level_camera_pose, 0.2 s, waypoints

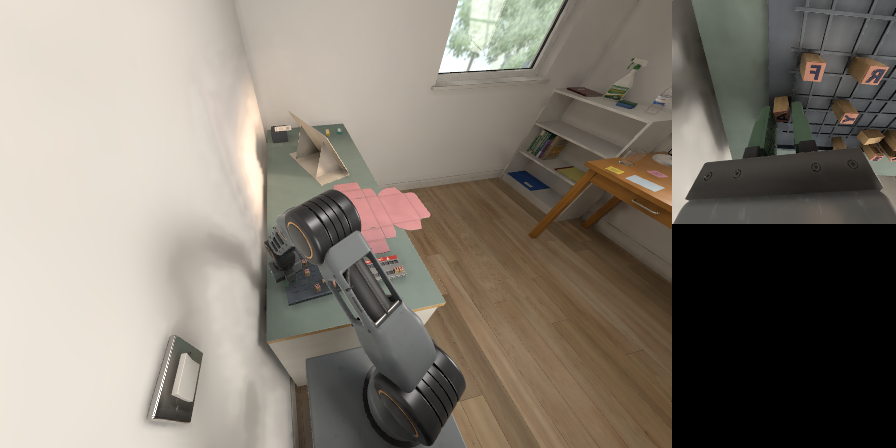R -167 711 418, 0 100 0, 85 0 53, 21. Base. Head -11 46. Camera 746, 0 72 70, 100 0 0
R458678355500600500585500553021 B500500500 E500500

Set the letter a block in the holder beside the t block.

R458678355500600500585500553010
